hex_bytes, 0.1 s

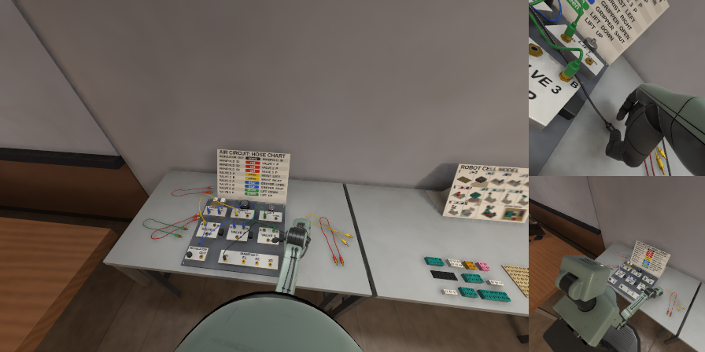R 183 865 452, 24 97 -1, 21 -5 98, 10, tips 22 35 129, 24 78 131, 8 52 89, -14 48 80. Base. Head 3 44. Camera 889, 0 70 72, 100 0 0

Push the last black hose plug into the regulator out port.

8117F9854800800800E8C800800800800800800800800800800800800800800800800800
